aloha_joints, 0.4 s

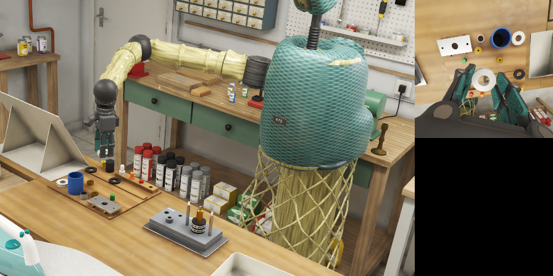R joints 99 62 77 101 -87 -85 -122, 742 -395 183, 0 -1 -100, -33 -94 1, 45. Torso joints 697. Camera 1878 1053 1042, -70 -59 -39, -67 74 9
[1.726, 1.077, 1.350, 1.765, -1.526, -1.482, -2.125, 0.41, 0.697]

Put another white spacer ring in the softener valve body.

[1.727, 0.965, 1.352, 1.839, -1.513, -1.463, -1.695, 0.35, 0.695]
